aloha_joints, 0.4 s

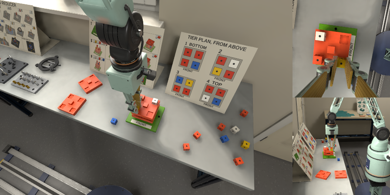R joints 3 22 137 0 21 88, 528 -24 99, 0 0 -100, -100 0 0, 21. Torso joints 28. Camera 247 -213 619, 53 26 -81, 38 -92 -4
[0.047, 0.388, 2.385, -0.008, 0.368, 1.530, 0.12, 0.028]

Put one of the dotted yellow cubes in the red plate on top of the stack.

[0.047, 0.388, 2.385, -0.008, 0.368, 1.530, 0.19, 0.028]
